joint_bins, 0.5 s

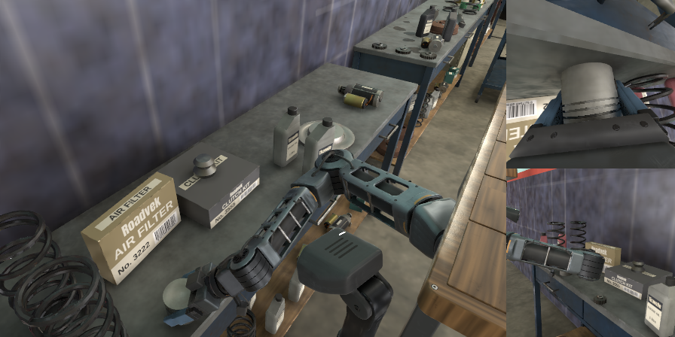R joints 35 77 -106 127 20 -64 74, 805 260 32, 66 44 -61, -56 83 0, 83. Torso joints 434. Camera 397 501 759, 48 -63 -61, -80 -60 0

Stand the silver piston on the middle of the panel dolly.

141 152 144 134 158 139 119 199 128
